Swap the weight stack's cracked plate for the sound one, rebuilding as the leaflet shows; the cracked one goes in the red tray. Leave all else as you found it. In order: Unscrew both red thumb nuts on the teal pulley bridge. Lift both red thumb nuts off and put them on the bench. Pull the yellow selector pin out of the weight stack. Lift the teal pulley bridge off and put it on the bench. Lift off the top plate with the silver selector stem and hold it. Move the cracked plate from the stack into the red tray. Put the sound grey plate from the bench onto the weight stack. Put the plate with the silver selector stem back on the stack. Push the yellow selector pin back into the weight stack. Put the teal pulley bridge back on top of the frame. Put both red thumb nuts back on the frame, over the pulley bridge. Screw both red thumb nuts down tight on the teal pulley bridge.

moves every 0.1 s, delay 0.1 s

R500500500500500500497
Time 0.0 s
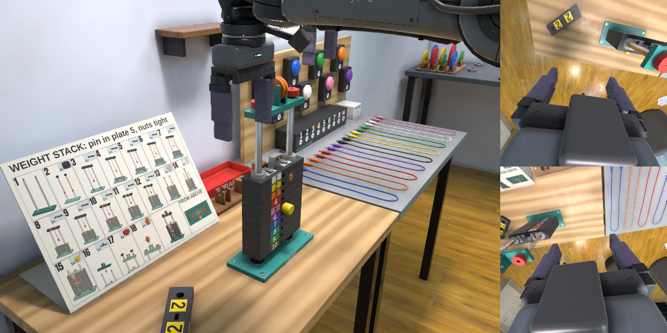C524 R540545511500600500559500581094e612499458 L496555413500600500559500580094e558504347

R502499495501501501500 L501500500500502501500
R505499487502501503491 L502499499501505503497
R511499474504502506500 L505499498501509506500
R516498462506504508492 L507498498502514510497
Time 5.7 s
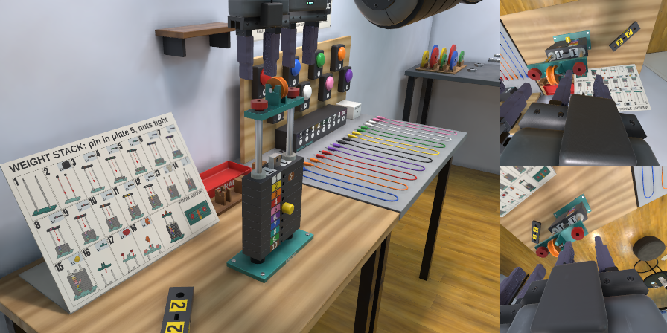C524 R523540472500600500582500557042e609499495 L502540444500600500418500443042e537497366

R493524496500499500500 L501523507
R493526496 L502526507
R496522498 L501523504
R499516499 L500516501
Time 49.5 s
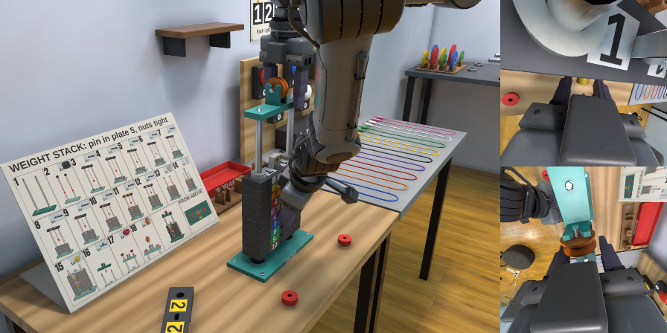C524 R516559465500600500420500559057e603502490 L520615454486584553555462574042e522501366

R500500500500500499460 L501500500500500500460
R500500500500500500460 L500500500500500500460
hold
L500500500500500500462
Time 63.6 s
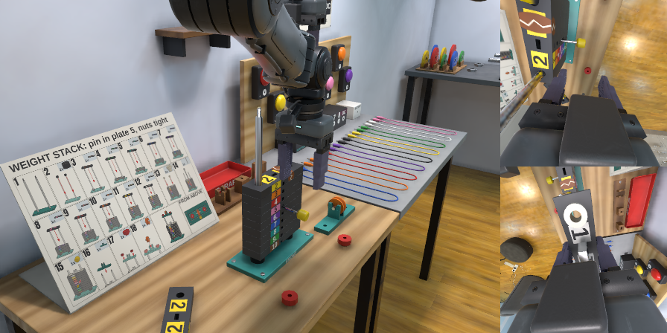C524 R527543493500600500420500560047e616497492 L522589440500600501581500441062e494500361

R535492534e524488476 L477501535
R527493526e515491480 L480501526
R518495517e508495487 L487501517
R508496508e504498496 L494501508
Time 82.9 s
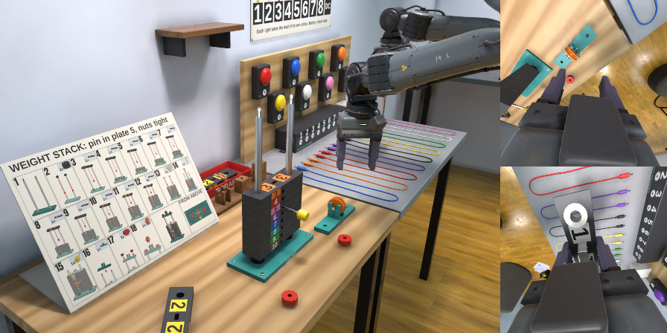C524 R610584604501600500419500558047e694535576 L563605491500600500600500501066e612518425

L504500499e499496496
Le501500501
hold
hold
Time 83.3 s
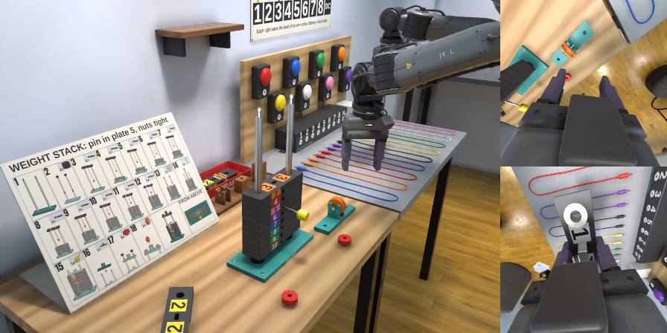C524 R610584604500600500419500558047e694535576 L565605490500600501600500503066e610514420

hold
B500501500
B500505500
B500512500
B500522500
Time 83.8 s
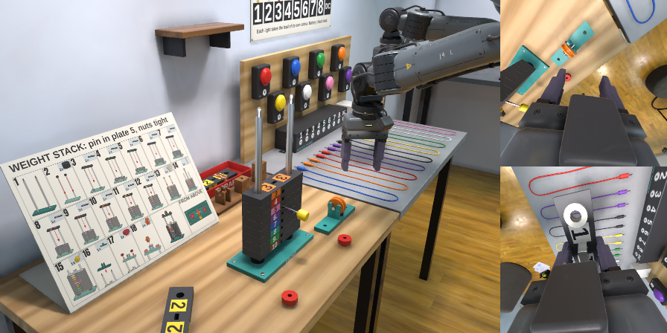C524 R610584603501600500419500558047e693535575 L565605490500600501600500503066e610515420

B500531500
B500539500
B500546500
B500552499
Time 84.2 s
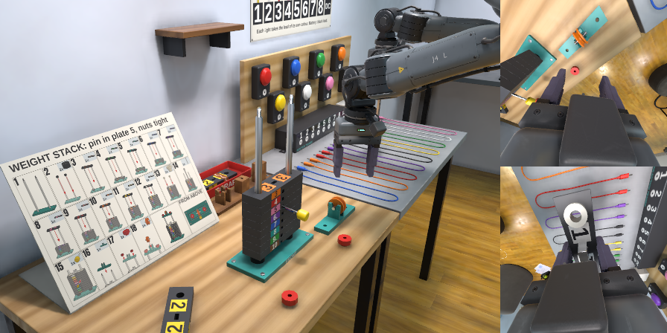C524 R603584593500600500419500558047e686535565 L557605479500600501600500503066e602515410

B500557499
B500562500
B500566500
B500567499
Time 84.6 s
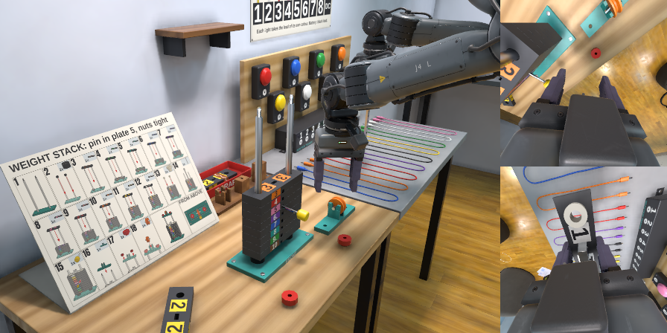C524 R588584573501600500419500558047e671535545 L543605459500600501600500502066e587515390

B500569499
B499568500
B499567500
B500564500
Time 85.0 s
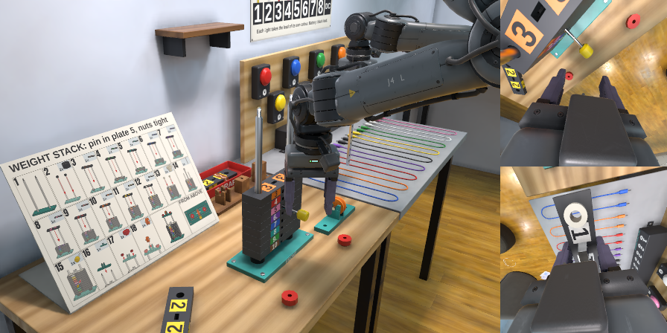C524 R570584548500600500419500559047e654535520 L525605435500600501600500502066e570515365

B500561500
B500556499
B500550499
B500544500
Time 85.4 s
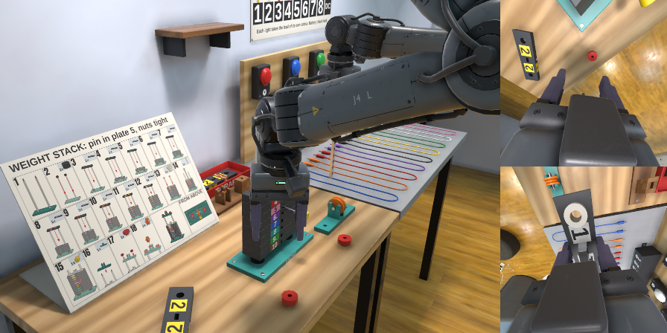C524 R554584526500600500419500559047e638535498 L509605412500600500600500502066e554515343

B500536500
B500528500
B500519500
B500511500
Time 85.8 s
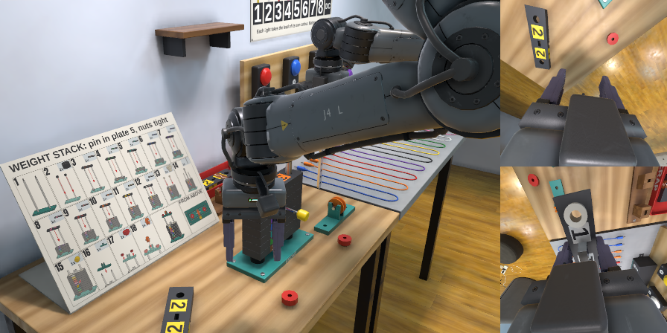C524 R545584513500600500419500559047e628535485 L499605399500600500600500502066e544515330

hold
hold
hold
hold
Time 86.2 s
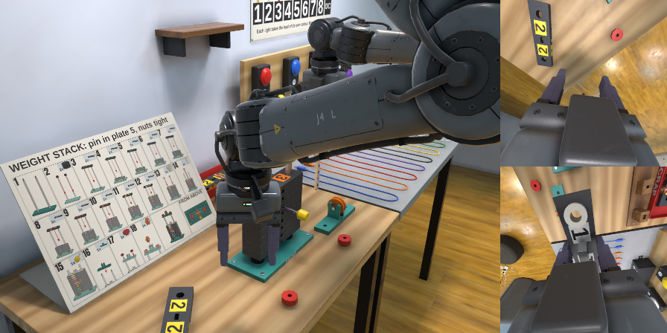C524 R543584511500600500419500559047e626535483 L498605397500600501600500502066e543515328

hold
L494505501
L486512501
L475520502
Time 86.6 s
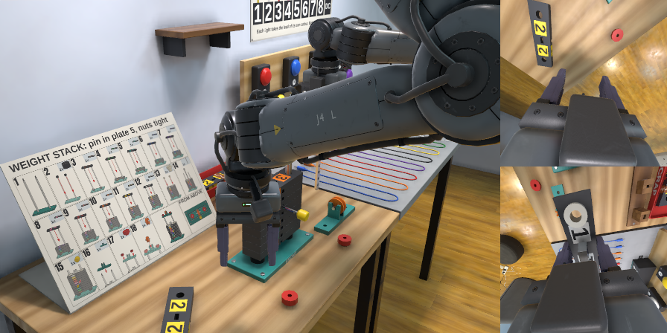C524 R543584511500600500419500559047e627535483 L496606397500600500600500502066e543516329

L466527502
L461530503500499500500
L459531502499499500503
L460530502
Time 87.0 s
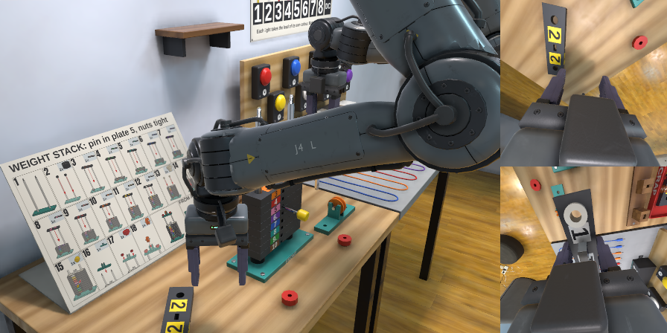C524 R543584511500600500419500559047e626535483 L483617398500600501600500503066e543528343

L463528502
L472521501
L481514501
L491507500
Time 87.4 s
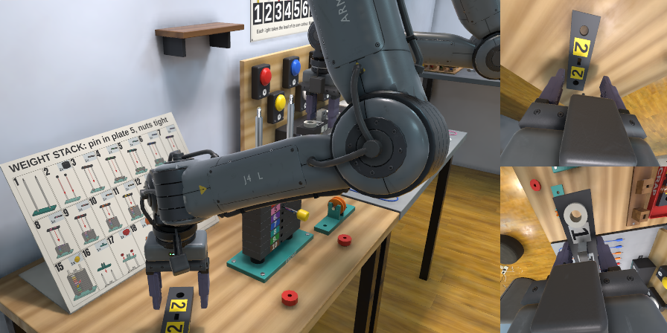C524 R543584511500600500419500559047e626535483 L467629398500600500600500503069e531537351

hold
L500500500
hold
hold
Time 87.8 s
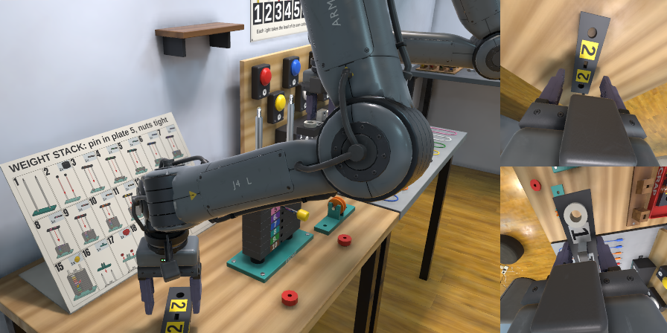C524 R543584511500600500419500559047e626535483 L465631398500600500600500503069e529538352

hold
L501500501
hold
hold
L500500501
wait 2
L500506505
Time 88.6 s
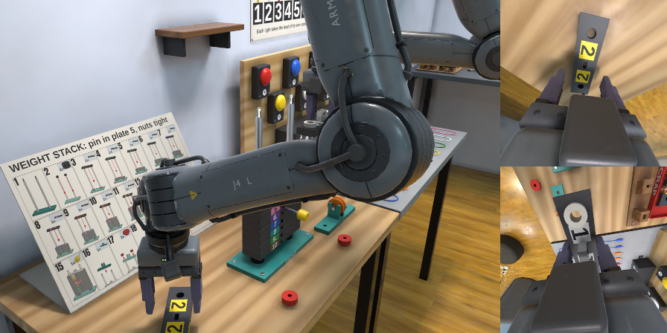C524 R543584511500600500419500559047e626535483 L465631398500600500600500503069e529538351

L500512509
L500517509501499500500
L500519507
L500519504500500500500
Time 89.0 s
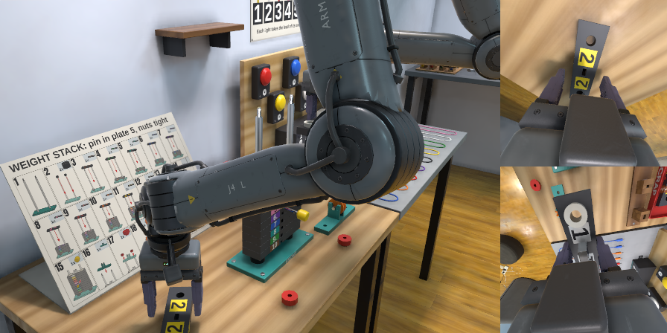C524 R543584511500600500419500559047e626535483 L465636401500600500600500504069e526539352

L500515502
L500508501
hold
hold
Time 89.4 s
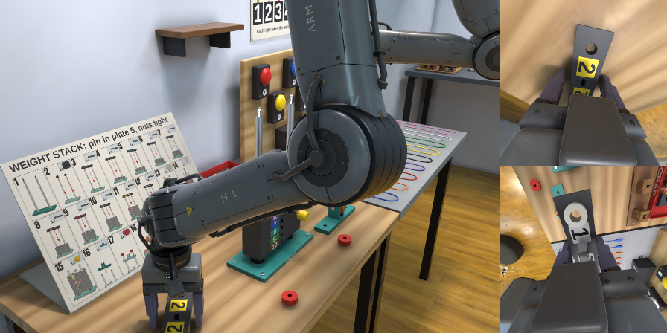C524 R543584511500600500419500559047e626535483 L465642402500600500600500504069e522540352

L500500501500500500460
L500500501500500500460
L500500500500500500460
hold
L500500501500500500460
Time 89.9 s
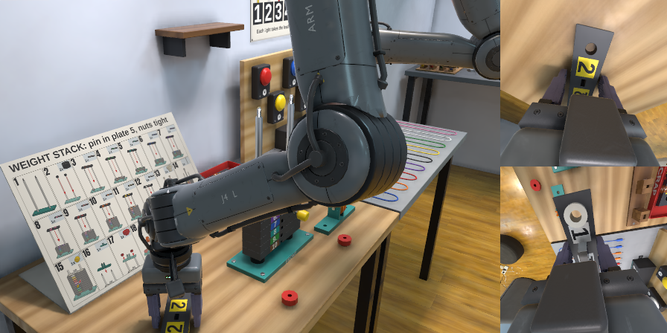C524 R543584511500600500419500559047e626535483 L465642402500600500600500504055e522540352

L500500501500500500490
L500500501500500500490
L500500501500500500490
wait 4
R500495501 L500499501
